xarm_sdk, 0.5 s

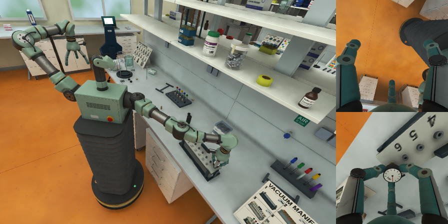R -203 -798 1036, 0 0 -100, 84 -54 0, 36, tips 0 -24 145, 23 13 146, -24 12 146. L 319 319 1366, 0 0 -100, 0 -100 0, 142, tips 0 82 147, 71 -41 147, -71 -41 147. Base. Camera -778 -432 1903, 77 0 -64, 9 -99 11
right.set_servo_cartesian([-202.7, -798.1, 1036.5, -179.7, -0.1, 57.6])
right.set_gripper_position(213)
right.move_thumb(0.0, -24.5, 145.5)
right.move_index(22.9, 13.2, 145.5)
right.move_middle(-23.5, 12.2, 146.1)
left.set_servo_cartesian([318.5, 319.1, 1366.5, 180.0, 0.0, 0.1])
left.set_gripper_position(850)
left.move_thumb(0.0, 82.0, 146.6)
left.move_index(71.1, -41.0, 146.5)
left.move_middle(-71.1, -41.0, 146.5)
base.move(0.0, 0.0, 0.0)

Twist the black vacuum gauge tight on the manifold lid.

right.set_servo_cartesian([-201.2, -797.1, 1036.9, -179.7, 0.0, -9.0])
right.set_gripper_position(126)
right.move_thumb(0.0, -13.0, 141.0)
right.move_index(6.8, 6.3, 138.6)
right.move_middle(-6.2, 2.4, 138.0)
left.set_servo_cartesian([318.8, 319.5, 1366.3, 180.0, 0.1, 0.1])
base.move(0.1, 0.0, 0.0)
